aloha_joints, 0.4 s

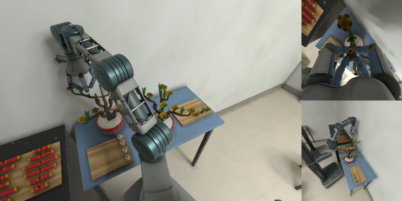R joints 36 -39 30 56 -4 94 113, 641 -74 326, 0 0 -100, -29 -96 0, 26, tips 0 -23 157, 22 0 157, 0 22 157, -22 0 157. Torso joints 594. Base. Head -45 44. Camera -2 105 790, 51 -51 -69, -71 -71 0
[0.631, -0.676, 0.529, 0.977, -0.064, 1.635, 1.974, 0.16, 0.000, -0.023, 0.157, 0.022, 0.000, 0.157, 0.000, 0.022, 0.157, -0.022, 0.000, 0.157, 0.594, 0.000, 0.000, 0.000, -0.787, 0.767]

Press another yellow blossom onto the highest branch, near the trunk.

[0.638, -0.684, 0.516, 1.054, -0.028, 1.575, 1.941, 0.07, 0.000, -0.018, 0.154, 0.011, 0.000, 0.152, 0.000, 0.011, 0.152, -0.012, 0.000, 0.152, 0.591, 0.000, 0.000, 0.000, -0.787, 0.767]
